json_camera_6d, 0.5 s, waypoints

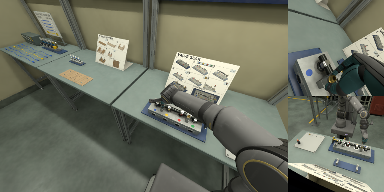R 113 54 637, 0 72 69, 16 -68 71, 12, tips 13 21 105, 12 56 105, 6 37 58. Base. Camera 596, 0 -71 -71
{"arm": {"position": [0.113, 0.054, 0.637], "rotation": [-0.987, -0.107, 0.117, 0.158, -0.683, 0.713], "gripper": 0.012, "thumb": [0.013, 0.021, 0.105], "index": [0.012, 0.056, 0.105], "middle": [0.006, 0.037, 0.058]}, "base": [0.000, 0.000, 0.000]}

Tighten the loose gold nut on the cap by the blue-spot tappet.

{"arm": {"position": [0.114, 0.050, 0.637], "rotation": [-0.450, 0.630, -0.633, -0.893, -0.316, 0.320], "gripper": 0.011, "thumb": [0.013, 0.022, 0.105], "index": [0.012, 0.056, 0.105], "middle": [0.005, 0.036, 0.062]}, "base": [0.000, 0.000, 0.000]}
